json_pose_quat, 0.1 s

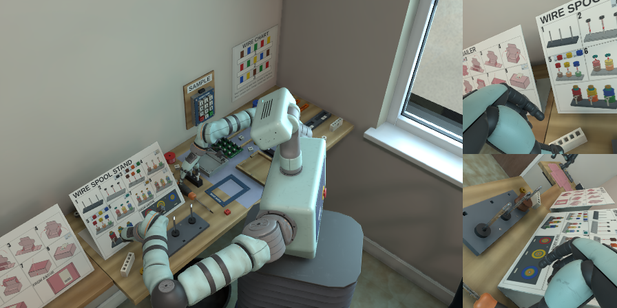R 446 -189 125, 8 -4 -100, 53 85 1, 43, tips 13 1 104, 13 77 105, 5 36 62. L 508 181 177, 5 -30 -95, -99 -17 0, 24, tips 12 -14 105, 13 -65 106, 5 -36 62. Base. Camera -47 1045 1441, 19 -72 -67, -97 -25 0
{"right": {"position": [0.446, -0.189, 0.125], "rotation": [0.047, 0.277, 0.960, -0.010], "gripper": 0.043, "thumb": [0.013, 0.001, 0.104], "index": [0.013, 0.077, 0.105], "middle": [0.005, 0.036, 0.062]}, "left": {"position": [0.508, 0.181, 0.177], "rotation": [0.099, 0.755, -0.636, 0.120], "gripper": 0.024, "thumb": [0.012, -0.014, 0.105], "index": [0.013, -0.065, 0.106], "middle": [0.005, -0.036, 0.062]}, "base": [0.000, 0.000, 0.000]}

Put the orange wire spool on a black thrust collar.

{"right": {"position": [0.462, -0.235, 0.120], "rotation": [0.091, 0.243, 0.966, -0.022], "thumb": [0.013, 0.002, 0.104]}, "left": {"rotation": [0.099, 0.756, -0.636, 0.120]}}
